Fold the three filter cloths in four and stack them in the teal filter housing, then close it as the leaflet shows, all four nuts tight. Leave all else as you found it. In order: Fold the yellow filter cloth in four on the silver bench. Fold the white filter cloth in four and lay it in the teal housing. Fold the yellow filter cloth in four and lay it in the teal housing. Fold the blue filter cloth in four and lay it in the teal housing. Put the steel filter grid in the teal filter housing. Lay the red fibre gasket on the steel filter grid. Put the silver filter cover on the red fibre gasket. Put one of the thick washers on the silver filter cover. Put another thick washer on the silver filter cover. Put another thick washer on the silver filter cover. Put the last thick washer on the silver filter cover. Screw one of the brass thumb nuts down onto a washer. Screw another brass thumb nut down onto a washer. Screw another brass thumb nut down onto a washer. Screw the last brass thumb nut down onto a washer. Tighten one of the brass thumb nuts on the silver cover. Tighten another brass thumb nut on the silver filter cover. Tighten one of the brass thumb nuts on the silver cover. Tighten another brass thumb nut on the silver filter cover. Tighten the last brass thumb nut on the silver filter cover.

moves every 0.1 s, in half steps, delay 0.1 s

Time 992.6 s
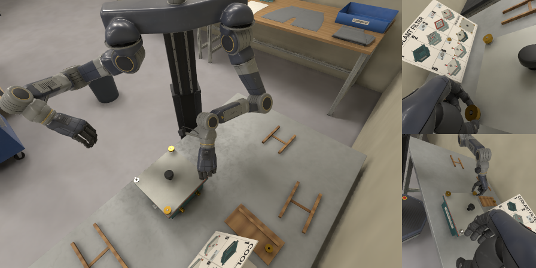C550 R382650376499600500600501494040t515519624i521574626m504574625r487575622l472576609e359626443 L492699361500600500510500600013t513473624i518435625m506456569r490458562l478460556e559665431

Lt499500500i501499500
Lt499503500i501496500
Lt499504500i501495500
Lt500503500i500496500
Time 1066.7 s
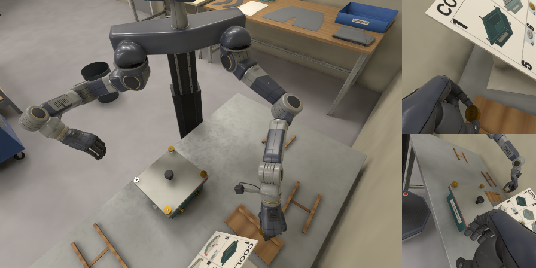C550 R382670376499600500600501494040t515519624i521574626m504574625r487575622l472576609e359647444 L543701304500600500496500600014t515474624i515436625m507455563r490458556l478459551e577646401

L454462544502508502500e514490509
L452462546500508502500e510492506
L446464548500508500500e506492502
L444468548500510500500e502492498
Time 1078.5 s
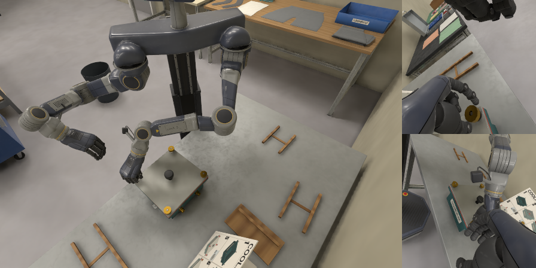C550 R382670375499600500600501494040t515519624i521574626m504574625r487575622l472576609e359647443 L418698359500600500563500578012t500472625i528436626m507456569r490458562l479459556e514643385

Lt512503499i489498499
Lt506495499i495505499
Lt503488498i499512498
Lt501486498i501514498
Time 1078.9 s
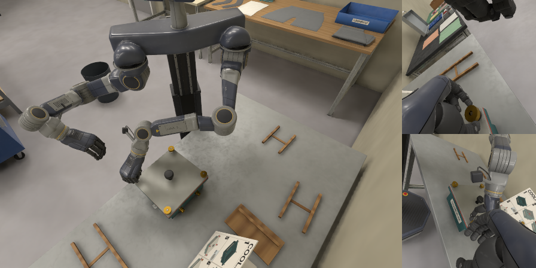C550 R382670376499600500600501494040t515519624i521574626m504574625r487575622l472576609e359647443 L418698359500600500563500578017t514476624i516433625m507456569r490458562l479459556e514643385

Lt498488497i502513497
Li503512497
Lt497488497i504513496
Lt497487497i505513496
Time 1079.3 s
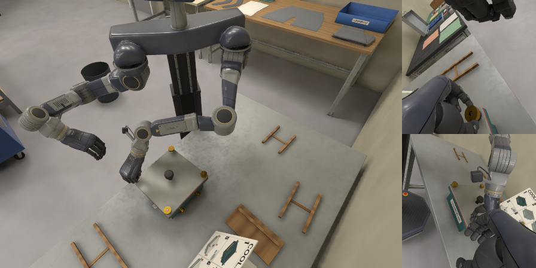C550 R382670376499600500600501494040t515519624i521574626m504574625r487575622l472576609e359647443 L418698359500600500563500578013t513473624i517436626m507456569r490458562l479459556e514643385

Lt496486498i504513496
Lt497485498i503514496
Lt498484498i502514496
Lt500484498i501514497
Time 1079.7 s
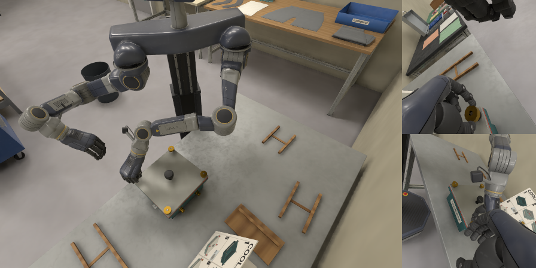C550 R382670376499600500600501494040t515519624i521574626m504574625r487575622l472576609e359647443 L418698359500600500563500578010t505471624i524438626m507456569r490458562l479459556e514643385

Lt502484498i499514496
Lt496498500i503501500
Lt495501500i504498500
Lt497503500i503497500
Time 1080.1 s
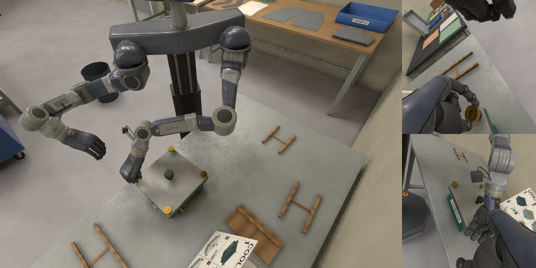C550 R382670376499600500600501494040t515519624i521574626m504574625r487575622l472576609e359647443 L418698359500600500563500578005t499468624i530441626m507456569r490458562l479459556e514643385

Lt503506500i499494500
Lt510508500i491492500
Lt515508500i486492500
Lt514504500i487497500
